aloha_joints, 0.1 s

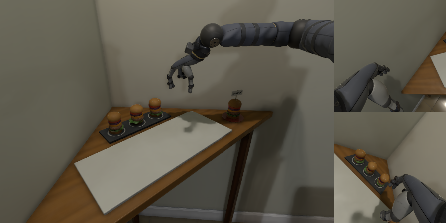R joints 83 77 -84 112 -121 67 -126, 535 -397 173, 0 0 -100, 97 -24 0, 70, tips 15 4 124, 23 89 125, 7 89 125, -10 40 66, -21 39 60. L joints 82 45 -52 101 61 -98 44, 586 228 325, 0 0 -100, -100 0 0, 96, tips 15 12 123, 21 -106 124, 4 -106 125, -13 -107 122, -28 -104 102. Torso joints 753. Camera 292 272 443, 36 -80 -47, -91 -40 -1
[1.438, 0.779, -0.915, 1.766, 1.063, -1.711, 0.770, 1.00, 0.015, 0.012, 0.123, 0.021, -0.106, 0.124, 0.004, -0.106, 0.125, -0.013, -0.107, 0.122, -0.028, -0.104, 0.102, 1.456, 1.351, -1.458, 1.946, -2.105, 1.163, -2.198, 0.73, 0.015, 0.004, 0.124, 0.023, 0.089, 0.125, 0.007, 0.089, 0.125, -0.010, 0.040, 0.066, -0.021, 0.039, 0.060, 0.753]

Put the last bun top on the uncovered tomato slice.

done
